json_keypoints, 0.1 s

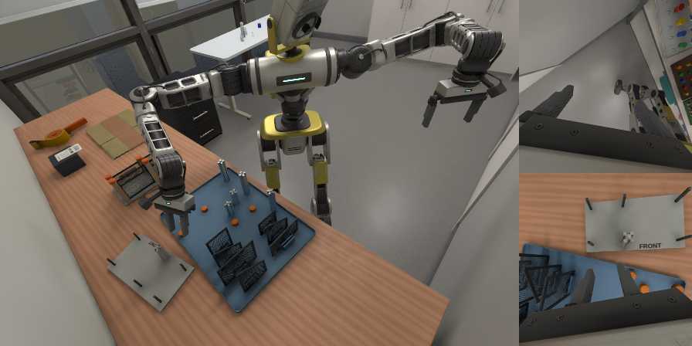R 506 -407 937, 35 -15 -93, -40 -92 0, 40. L 300 431 1069, 0 0 -100, 0 -100 0, 110. Base. Camera 923 -84 1551, -71 -8 -70, 2 99 -13
{"right": {"points": [463.9, -388.7, 1047.9, 517.6, -378.8, 936.9, 493.7, -434.3, 936.8]}, "left": {"points": [300.2, 430.7, 1188.9, 300.5, 365.8, 1068.8, 300.2, 495.8, 1068.9]}, "base": [0.0, 0.0, 0.000]}

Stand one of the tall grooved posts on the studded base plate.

{"right": {"points": [441.1, -344.2, 1056.5, 495.3, -329.1, 946.3, 477.9, -386.9, 946.4]}, "left": {"points": [300.3, 430.6, 1188.8, 300.6, 365.7, 1068.8, 300.3, 495.7, 1068.9]}, "base": [-0.1, 0.0, 0.000]}
